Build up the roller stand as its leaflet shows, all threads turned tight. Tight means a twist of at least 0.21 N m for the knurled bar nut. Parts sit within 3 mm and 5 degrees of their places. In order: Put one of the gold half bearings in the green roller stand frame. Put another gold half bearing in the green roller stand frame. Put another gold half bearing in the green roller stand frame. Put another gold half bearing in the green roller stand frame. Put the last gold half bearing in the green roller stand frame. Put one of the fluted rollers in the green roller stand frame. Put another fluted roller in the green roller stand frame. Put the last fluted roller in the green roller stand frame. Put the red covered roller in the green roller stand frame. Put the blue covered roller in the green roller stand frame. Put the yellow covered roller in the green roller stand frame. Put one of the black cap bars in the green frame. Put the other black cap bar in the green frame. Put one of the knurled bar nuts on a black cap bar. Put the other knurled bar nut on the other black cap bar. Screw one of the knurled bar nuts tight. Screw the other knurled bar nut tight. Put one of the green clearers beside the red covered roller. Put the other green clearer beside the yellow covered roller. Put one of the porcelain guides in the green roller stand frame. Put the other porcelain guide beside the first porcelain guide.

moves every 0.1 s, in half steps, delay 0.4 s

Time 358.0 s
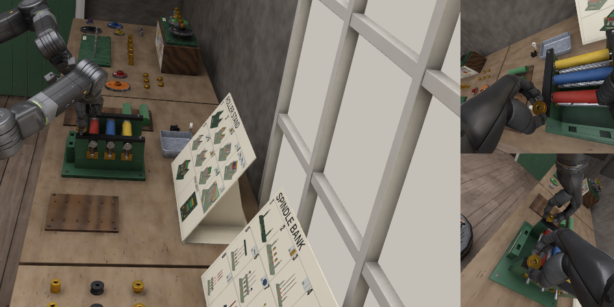C526 R417682648499600498484502599022t516528624i524565625m506565625r490543556l478542551e386652562 L410683686501600495423498436021t515470624i524434625m506434624r490457556l478458551e356632744

R498498500500512500500t502518494i499491497m500492497 L496498501500512498500t502478493i498512497m500509497
R498498500498550498500t502516496i499492498m500493498 L496500501499550496500t502481493i498511497m500508497
R496498501498584498500t502514496i499493498m500494498e472466461 L496500501499584496500t502482494i498510497e464528566
R496498501497598496500 L496498501501600496500t501484495i498509498m500507498
R498498500500598498500t502513496i499494498m500494498 L498498500501600494500
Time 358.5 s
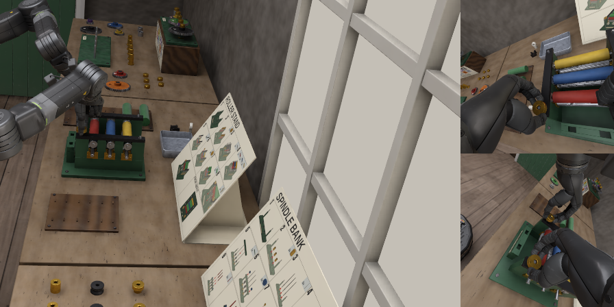C526 R417683648499600498484502599022t516528624i524565625m506565625r490543556l478542551e386652561 L410683686501600495423498436021t515470624i524434625m506434624r490457556l478458551e356632744

R498498500500598498500m500494498 L498500500501600494500e464546558
R498498500500598498500t502512497 L498500500501598494500i499510497
R498498500497596496500t502515496i498493498m500493498e500442545 L498498500501596494500
R498498500497596496500t503517495i498492498m499492497 L498498500501594496500
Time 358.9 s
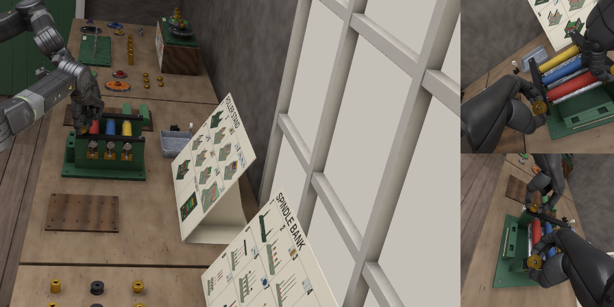C526 R417683648498600497532503595022t515528624i524565625m506565625r490543556l478542551e381646555 L410683686501600495402500480022t516470624i523434625m506434624r490457556l478458551e350637756

R496498501497596496500 L498498498501592496500t501483495m500508497e516558501
R498498500498596498500 L498500498501594494500
R498498500498596498500e511462592 L498498498501596494500
R498498500498600498500 L497498496501600494500
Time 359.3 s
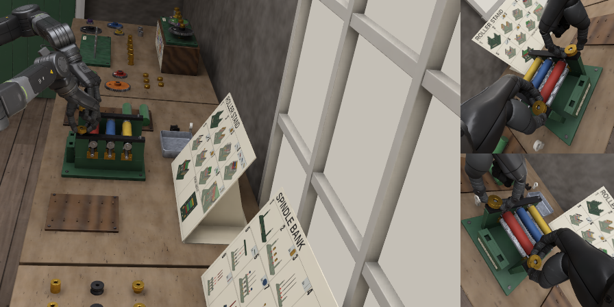C526 R417683648498600498586503552022t515528624i524565625m507565625r490543556l478542551e379636558 L410683686501600495413504549022t516471624i523434625m506434625r490457556l478458551e344646765

R498496498498578498500 L497498496499578496500
R498498498498538498500 L497498496500540498500
R498496498498510500500
hold
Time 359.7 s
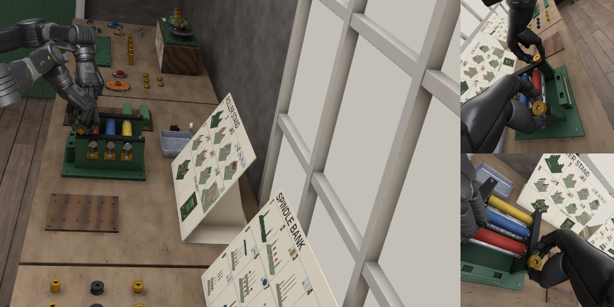C526 R417683648498600498599501486022t515528624i523565625m505565625r490543556l478542551e381627573 L410683687501600495462505592022t515471624i523434625m506434625r490457556l478458551e349656764

Rm500493498 L495498497
R498498498502498500500t501508498i500496499m500497499 L497498496504498499500t501492498i499504499m500503499
R496500499504494497500t500499500i500501500m500500499 L500500498511492502500t500501500i500499500m500499500
R498500498504466497500m500501500 L500500498511466502500
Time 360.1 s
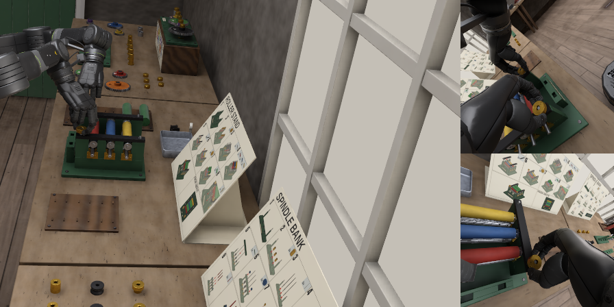C526 R417683648499600498588500453022t515528624i523565625m505565625r490543556l478542551e382625583 L410683687501600494497506600022t515471624i523434625m506434625r490457556l478458551e354659758

R498500500502426500500t500498500i500501500m500501500e493516430 L500500498507426503500t500501500i500499500m500498500
R498500500502404502500t500498500i500502500m500502500 L498500500502404502500t500501500i500498500m500498500e455460539
R498498498502400500500t500497500i500503500m500503500 L498496500500400498500t501502500i500498500m500498500
R497498496500402500500t500498500e489546419 L498498498498402498500i500498500
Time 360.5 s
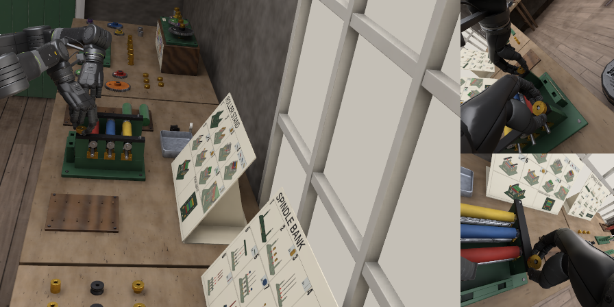C526 R417683648499600499589500454024t515527624i524566625m505566625r490543556l478542551e382625582 L410683687501600497495503600024t515472624i523434625m506433625r490457556l478458551e355658758

R500498498500404500500t500499500 L498498498498404500500
R498498498502406500500i500501500m500501500r500498503l500499501 L498496498498404500500t500502500r500502502l500501501
R498498498502406500500m501501500r500498506l501498505e496548460 L500496498500404500500r500501504l501502505e516448468
R500498498500406500500i500501500r500500505l500498504 L500498498500404500500m500499500l500501504
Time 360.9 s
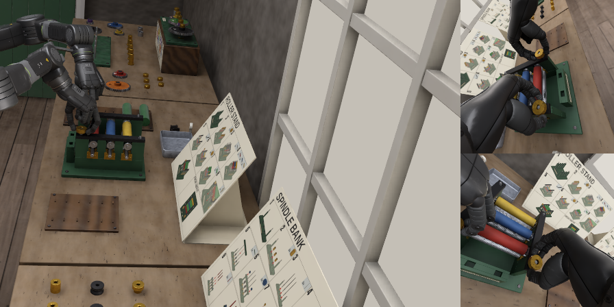C526 R417683648499600500599501513029t515524624i524568625m505568625r490543556l478542551e381631566 L410684687500600501439500579028t515474624i524431625m506431625r490457556l478458551e347651764

R500498500500404500500t500499500r500500503l501499506 L498498498500404500500r500501506l500500504
R500498500500402500500r500500502 L498498500500402500500l501501504e539458429
R498498500500400500500r500500502l501499503 L500498500500402500500r500501505e538454420
R498498500500394500500r500500502 L498496500500406502500r500500502l501501503e533458418
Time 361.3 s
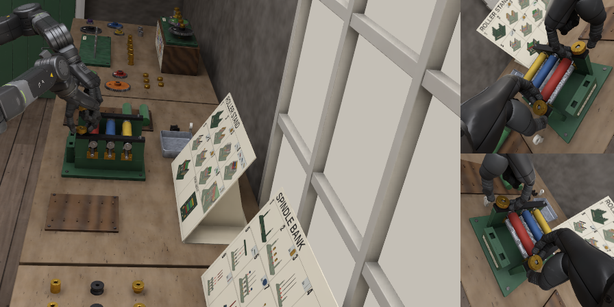C526 R417684648500600499568501573032t515523624i524570625m506570625r490541559l478541553e379640554 L410684687500600500402500522031t515476624i524430625m506430625r490459558l478460552e347641761

R496500501500386500500r500500502l500500501 L498498498500416502500r500500502
R498498502502384500500 L498498500500448500500
R496498503500392500500r500499501
R496498503500430500500r500499501 L496498503
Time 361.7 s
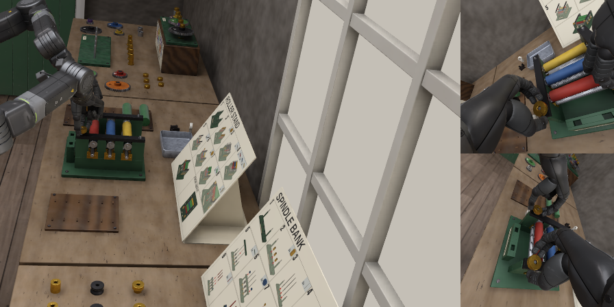C526 R417683648500600499506501600033t515523624i524571625m506570625r490541563l479539558e383650557 L411684687501600500411500455032t515476624i524430625m506429625r490460564l479461558e354632748

hold
Rr500500501
R498498498498500498500
Rt500502500i500498500m500497500 Lt500498500i500503500m500502500
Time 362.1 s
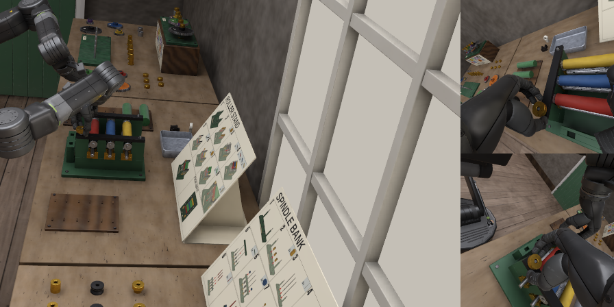C526 R417684648500600500432499574033t515523624i524571625m506570625r490541565l479539559e391655574 L411684686501600500436500423032t515476624i524430625m506429625r490460566l479461559e358629738

Rt500504500i500496500m500495500 Lt500496500i500505500m500504500
R498498500500500500500i500496500m500495500 Li500505500
Rt500503500i500496500 Lt500501500m500504500
Rt501509498i500496499m500496498r500500499l500500499 Lt500495499i500503499m500502499r500500499
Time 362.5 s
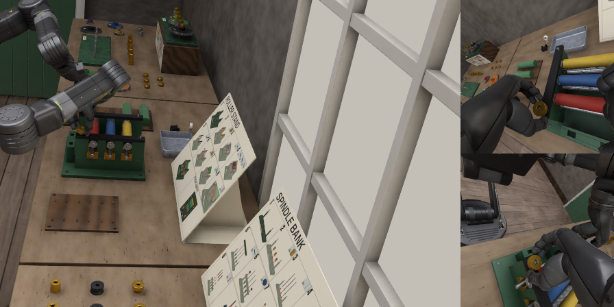C526 R417683648500600500424500565033t515523624i524571625m506570625r490540566l479539559e392655578 L410683686501600500435500424032t515477624i524430625m506429625r490460566l479461559e358629738

Rt502521494i499491497m499490496r500500497l500500497 Lt501485496i499507498m500505498r500500497l500500498
R498498500500508500500t502525492i498490497m499489495l501500497 L498498500500506500500t501484496i499507498m500505498l501500497
R496496501500546500500i498489496m500488495r500500497e490496457 L498498500500546500500t501484496i499508498m500505498r500500497
R496496501500588498500i499489497m500489496r500500497l501501498 L498498502500588500500t501482495i499509497m500507498r500500497l501499497
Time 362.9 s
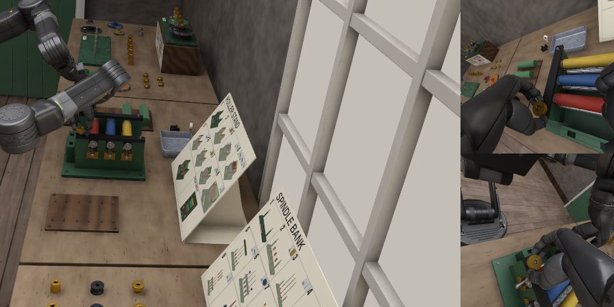C526 R417683648500600500424500565026t515525624i524566625m506566626r490540566l479539559e392655578 L411683686500600500435500424026t515475624i524434626m506434625r490460566l479461559e358629738

R496496501500610498500t502522493i499489497l500500498 L496496503500610500500t502479494i499510497m500508497r500500497e454530592
R498496500500616500500t504524492r500500497l500500498 L496496501500614498500t502477493i498511497m500509497r500500497l500500498
R498496500502610500500i498489497m500488495l500500498e461460434 L498496500500610498500t502476492i498512496m499509496r500500497l500500498
R498496500502602500500t504522493i498490497m500489496r500501497l500501498 L498498502500602498500t502474491i497516495m499512495l500500498
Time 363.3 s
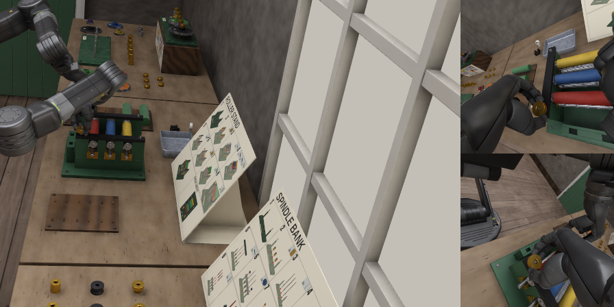C526 R417684648500600500439500580022t515528624i523565625m506564625r490540563l479539556e391655574 L411684686500600500420500439023t515473624i524436625m506435624r490460563l479461557e357630741

R496496501502596500500t503520494i498491497m500490496l500501498e471444475 L498498502498598500500t502477492i498515495m500511496r500499497l500499498
R496496501500594500500t503518495i499492498m499491497r500501498l500501498 L498496502498594500500t501479493i498513496m500510497
R496496501500594498500t503516496i499493498m499492497 L498496500498594498500t501482494i498512496m500509497l500499499
R496496501500598498500t503515496r499501499l500501499 L498498500500598498500t501484495i498510497m500508497r500499499l500499499
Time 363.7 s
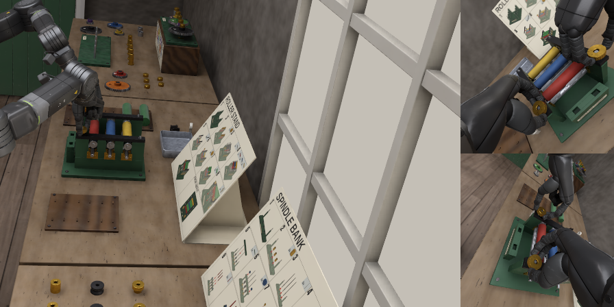C526 R417684648500600499515501599022t515528624i524565625m507564625r490540559l479540554e383650557 L410684686500600500401500514021t516472624i524435625m506435624r490460559l479460553e348637758

R496496501500600498500t502514496i499493498m500493497r499501499e502440553 L498498500500602500500t500487497i499509498m500507498
R496498503498606500500t502513496i499493498 L498498500500606500500m500506498r500498499l500499499
R498496502498614500500r500501499 L498498500500612500500t500488497
R498496502498616498500t503515496i499492498m500491497e512450608 L498498502500614500500t500489497i498507498m500505498
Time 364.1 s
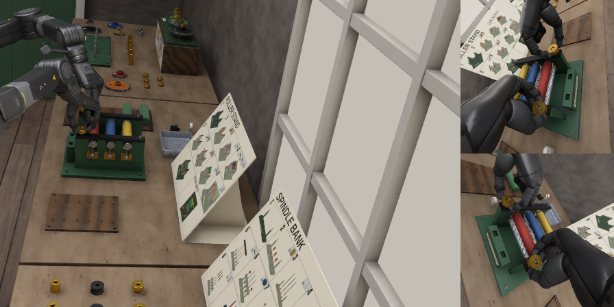C526 R417684648500600500574500568023t515528624i524565625m506565625r490541557l478541551e378639554 L411684687500600500432500573022t516472624i524435625m506435625r490459557l478459552e346647764

R498496500498614498500t503519494i499491497m500490496e506452615 L498498500500614500500t500494498i498505498m500503499
R496496501498578498500t503520494i499490497 L496498501498578500500t500495499i499505499l501500501
R496496503498534498500 L496498501500534500500i499506499r499500501
R496496501498508500500t504520494 Lt501490497i499507498m500505498
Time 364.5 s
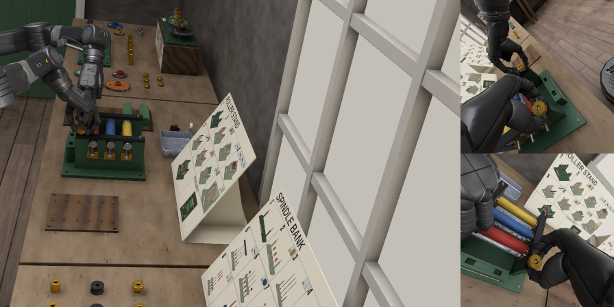C526 R417684648499600501600501497023t514527624i524566625m506565625r490542556l478542551e380628567 L411684686500600500503500600022t515472624i525435626m506435625r490457556l478458551e354656758

Lt501488497i499508498
R498496502t503517495i498492498m499492497 Lt501490497i499506498r500500499
R498496502500496500500t501507498i499497499m500496499 L498496500500498500500t500496499i500502499m500502499
R498494500500490498500t499500500i501500500m500501500 L498496498500490500500t500501500i500499500m500499500r501500500
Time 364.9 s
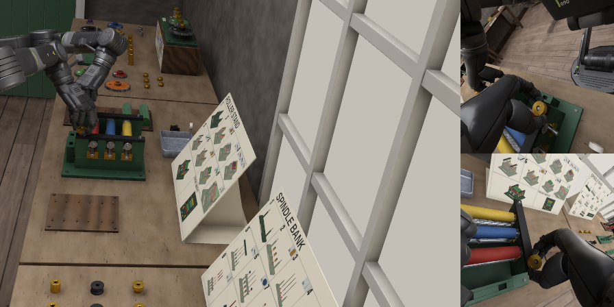C526 R417684648500600500588500453023t514528624i524565625m507565625r490543556l478542551e380622582 L411684686500600499547501588023t515473624i524435626m506434625r490457557l478458551e363657745

R498494500498458498500t499499500i501501500e495504462 L500498498502456500500t500502500i500499500m500499500r500500501
R498496500498416500500t499499500i500501500m500502500 L498498500502416500500t500502500i500498500m500498500e455494565
R498498498500392502500t500498500i500503500m500502500 L498496500500392500500t500502500i500497500m500497500r499500500
R497498496500386502500t500497500m500502500e491552398 L498496498500386500500t500503500i499497500m500496500
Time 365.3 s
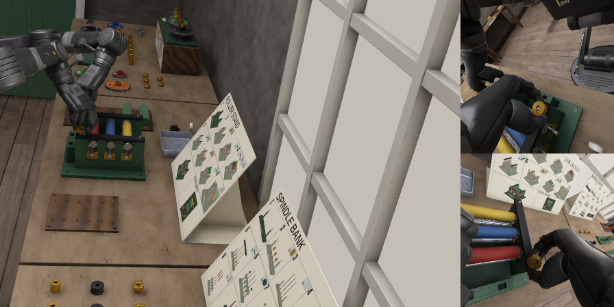C526 R417684648500600500589500455024t515527624i524566625m506565625r490543556l478542551e380622583 L411684686500600500546501589024t515473624i524435625m506434625r490457556l478458551e363657745

R499498496500392500500t500498500i500502500 L500498498500390498500t500502500e443464554
R500498498500400500500m500502500r500499501l500499501 L498498498500400498500i500497500m500499500r500502503l500500502e453448533
R500500498500404500500i499501500r500497503l500500503 L498496500498404498500t501500500r501502504l501502505
R500500500502406502500r500498506l500499503 L498496498498408500500i500499499r500501503l500501503
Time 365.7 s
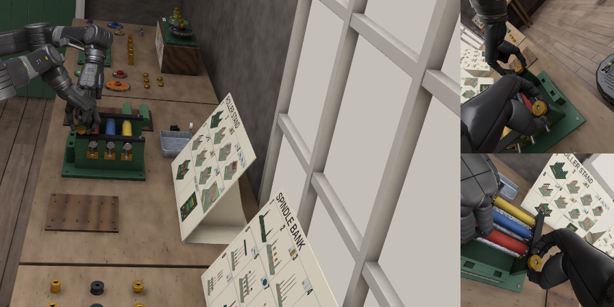C526 R417683648500600499599500513028t515525624i525568625m506568625r490543556l478542551e379625570 L411683687499600501487499599029t514476624i524432626m506431625r490457557l478458552e356656756

R500500500500408502500l501498506 L498498498498408500500i500501500r500502503l501503504
R500498498500406500500i500501500r500500503 L498498498500404500500r500502503e509448470
R498498498500402500500r500500502l500500503 L498498500500402500500r500501503l501501503
R498498498500396500500r500500502l500500502 L498496500500396500500e531446437
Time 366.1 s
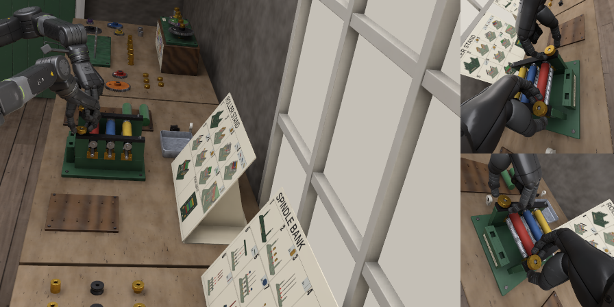C526 R417683648501600498566501575032t515523624i524570625m506570625r490540558l478541553e378636555 L411684686500600500425500566033t515477624i524429626m506429625r490459560l479459555e346646764

R498500500500390502500r500500502 L500498498500390500500r500499501
R498498500500386502500r500500502 L500496498502386500500r500499501l500500501e542446402
R498498502500384500500r500500502 L498498498500384502500r500499501e541452394
R496498501500414498500 L496496501500414502500r500499501
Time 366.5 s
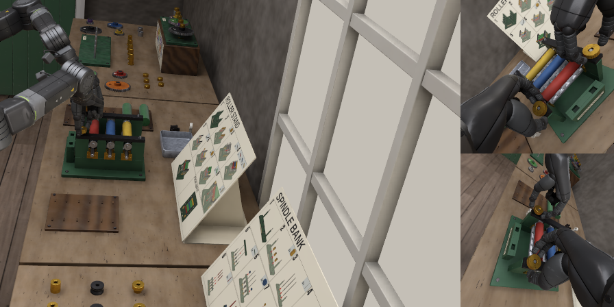C526 R417683647500600499503501600032t515523624i524571625m506570625r490540563l478540558e382647556 L410684686500600500400500503033t515477624i524430626m506429625r490461564l479461558e347636759

R494496501498458498500 L496496501502458500500r500500501
R496498501 L496498501
R498498500498498500500
R498498500500500500500
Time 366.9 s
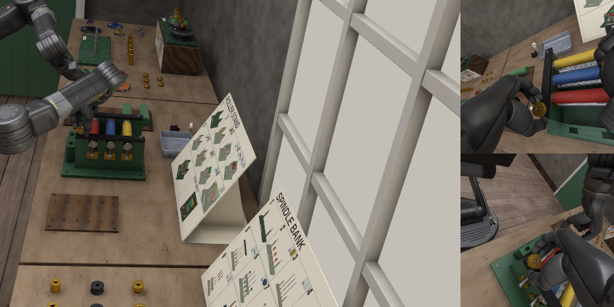C526 R417683648500600500430500572032t515523624i524571625m506570625r490540566l478539559e390653572 L411684686500600499428499430033t515477624i524430626m506429625r490460565l479461559e355626741

Rm500499500 Li500501500
R498498500t500504500i500496500m500495500 Lt500496501i500506500m500504501
Rm500495500
Rt500504500i500496500m500496500 Lt500495500m500505500
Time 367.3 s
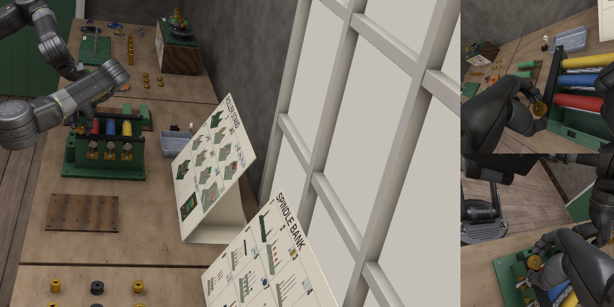C526 R417683647500600499423500564032t515523624i524571625m506570625r490540566l478539559e391653578 L411683686500600500435500424033t515477624i524430626m506429625r490460566l479461559e356625736

Rt500499500i500501500m500499499 Lt500494499i500504499m500503499
Rt502514497i499494499m499492497r500500499l501500499 Lt501486496i499508498m500506497r500500497l500499498
Rt503526491i498489496m499487494r500500497l501500497 Lt501484495i499509497m500507497l501500497
Rt503529489i498486496m499485494 Lt501486496i499507498m500505498r500500497l501499497
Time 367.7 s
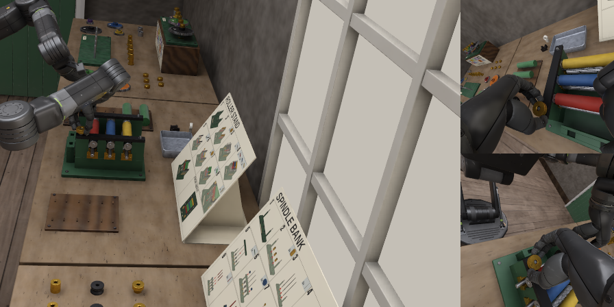C526 R417683648500600499424501564026t515526624i524567625m506567626r490540566l478539559e391653578 L411683686500600500435500424026t515474625i524434626m506433626r490460566l479461559e357625736

Rt502524492i499489497m500486495r500500497l501500497 Li499508498m500506498r500500497l501499497
R498496500500530500500t501519494i499491498m500488496r500500497 L498498500498528500500t502487497r500500497
R498498500500574498500t501518495i499492498m500489497l500500498e481498430 L498498500498574500500r500500497l500500498
R498498500500606498500t501517495m500491497r500500497l500500498 L498498500498606500500t502488497i498507498r500500497l500500498
R498498500500616498500t501516495i499493498l500500498e460478408 L498498500500616500500i499506499m500504499l500500498e457540594
R500498500502612498500t502515496m500491497r500501497l500501498 L498498500500612500500t500490498r500499498l500499498
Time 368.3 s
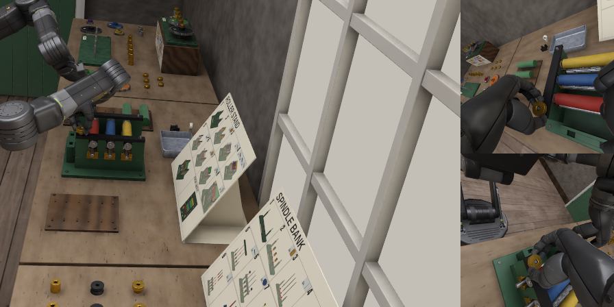C526 R417683647500600499424501565022t515529624i524565625m506565625r490540563l479539556e391653578 L411683686500600500435500424023t515473624i524435625m506435625r490460562l479460556e357625736

R498498500502604498500t501509498i499497499m500494498l500501498e459452443 L498498500500604498500
R500498500502600500500 L498498500498598498500r500499499l500499499
R498498500502594500500r500501499l500501499e471440485 L498498500498594500500t500491498i499505498m500503499r499499499l500499499
R498498498502594500500t501509498 L498498500500594500500
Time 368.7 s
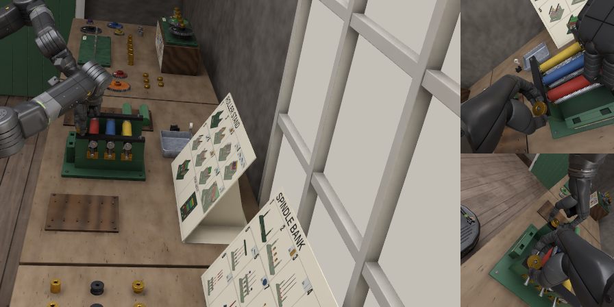C526 R417683648500600498479502598022t514528624i524565625m506565626r490540559l479539553e386651562 L411684686499600500402499479022t516473624i524436626m506435625r490460559l479460553e350630752

R498498498502594500500i499498500m500495498r499501499l500501499 L498498500500594498500t499493498m500502499r500498499
R500498500500596500500t501511497i499496499m500493497r499501499 L498498500500596498500r500499500
R500498500500600498500t501512497i499495499e502440565 L498498500500600500500t499491498m500503499
R500498500500608498500r500502499 L500498500500608500500t500489497i498507498m500504498
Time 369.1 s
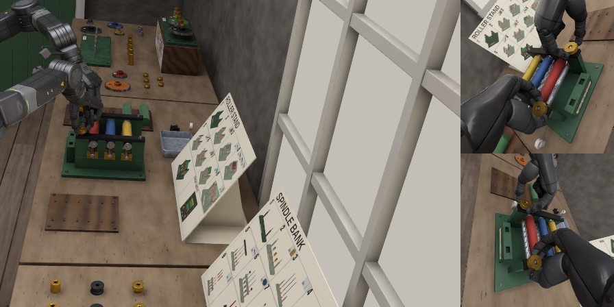C526 R417683648500600499548501588023t515527624i524565625m506565626r490541557l479541552e378640554 L411684686499600500412499548023t516473625i524436626m506435625r490459557l478459552e345641763

R498498498502614498500t501511497i499496499m499494498e509448600 L498498500500614498500t500487497i498508498m500505498
R500498498502618498500t501510497 L498498498500618498500r500499499
R498496498500600498500e508474598 L498496498500600500500t499487497i499509498m500506499
R498496498500556500500t501513497m500493498 L498498498500556500500m500506498
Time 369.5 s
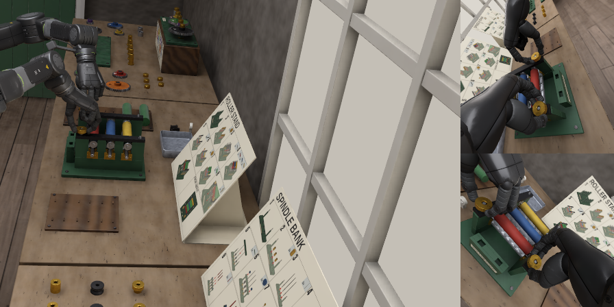C526 R417683648500600499593500536023t515528624i524565625m507565625r490542556l478542551e377628561 L411684686499600500464499593023t516473624i524435625m506434625r490458557l478458551e350651762

R498496498t501514497i499496499 Lt499488497
Rt502515496i499495498 L498496498t499490497i499507498m500504498
Rt502516496i499494499m500492497 Lt499492498i499506498m500503499
Rt502517495i499492498m500490496 Lt499494499i499505499m500502500
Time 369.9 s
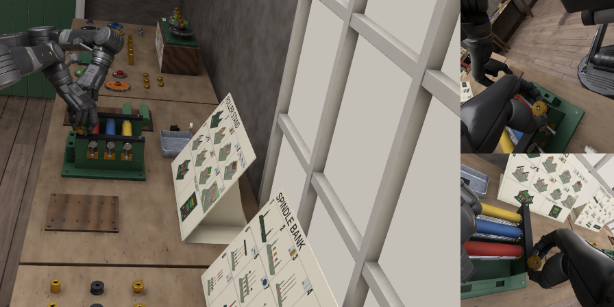C526 R417683648501600499592499460023t515527624i523565625m506565625r490543556l478542551e379620582 L411684686499600499540501592022t516472624i524435626m506435625r490457556l478458551e362656747

Rt501516496i499493499m500491497 Lr500500501l500500501
Rt501511498i499496499m500493498 Lm500503499
Rt501510498m500494498 Lm500502499r500501501
R497498496t501509498i500497499 L500496498t500495499i499504499r500501501l501501501
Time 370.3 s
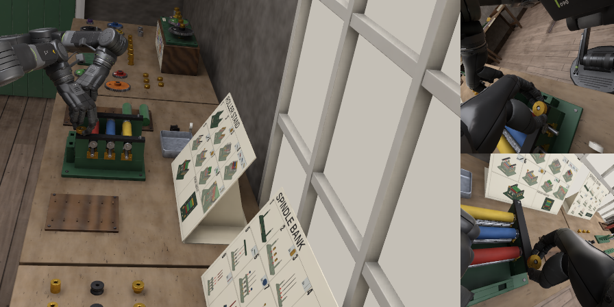C526 R417683648500600499588499453022t515528624i524565625m506565626r490543556l478542551e379619584 L411683686499600500547501588023t515473624i524435626m506434625r490457556l478458551e363656745

Rt500508498i500498499m500495498 Lt499496499r500501502l501501502
Rt500507498r500500501l500500501 Lm500501500r500501502
Ri499497499r500499501 Lt499497499r500501502l500501502
Rm500496498 Li499503499
R500498498500498500500t500503500i500499500m500498500r500500499 L498498498500498500500t500499500i500501500m500501500l501500500
R500500500502490500500t500500501i500501500m500501500r500501499l500500499 L498500500500490500500t500500501i500499500m500500499r500499499l500499499
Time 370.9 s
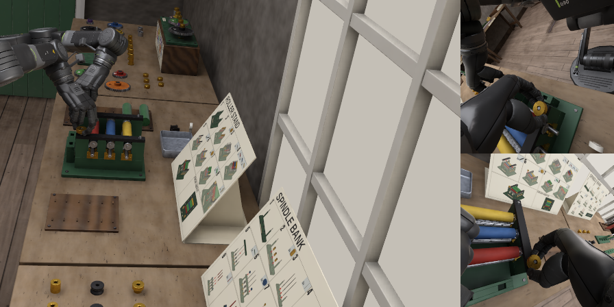C526 R417683648500600499588499453023t515527624i524565625m507565626r490543556l478542551e379619583 L411683686499600500547501588024t516473625i524435626m506434626r490458559l479459553e363656745

R500500500502456500500t500499500m500501500 L500500500500456500500t500501500m500499500e477498537
R498500498500416500500t500499500i500502500m500502500e493520422 L500500500500416500500t500502500i500498500m500498500
R498500498500394500500t500498499i500503500m500502500 L498498500500394500500t500502500i500498500m500497500
R498498498500386500500t500497499i500504500m500504500 L496496499500388500500t500504500i500495500m500495500
R498498498500390500500t500498500m500504500r500499502l501500501e491556412 L498496498500392500500t500502499i499495499m500497499r500500502l500500502e442460550
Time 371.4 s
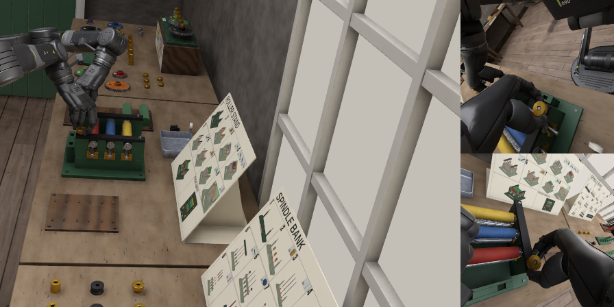C526 R417683648500600500589499455025t515526625i524566625m507566626r490543556l478542551e379620583 L411683686499600500544501590025t515474625i524434626m506434626r490459560l479460554e363656746

R498498498502398500500r500497503l501497503 L498498498498398500500i499498499r500500503e451442532
R498496498502404500500r500498507l500499504 L498496498498404500500r499499503l501502503
R500498498502408500500m500500499r500500505l501498504 L498498498500408500500i500501500r500500502l501502503
R502498500502408500500r500500503l501499505e524582489 L498498498500406500500i500501500r500500502l501501503
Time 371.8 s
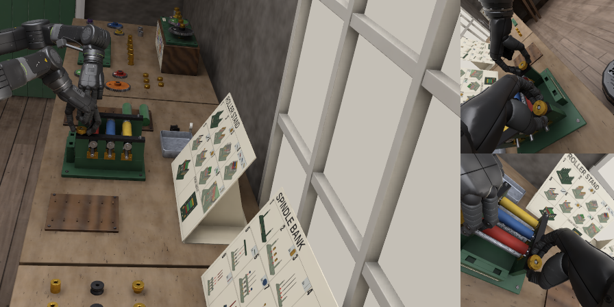C526 R417684648500600499598500522031t515523624i524569625m507569626r490543556l478542550e378627564 L411684687499600500478499597031t515477625i525430626m506430626r490458559l478459554e352653760

R500498500500404500500r500500502 L498498498500404500500l500500502
R498500498500402500500r500500502l500501503 L500498498500402500500r500500502l500500502e519446452
R498498500500396500500r500500502l500500502 L498498500500396500500r500501501
R498498500500390500500r500500502 L498496500500390500500r500501501e537446418
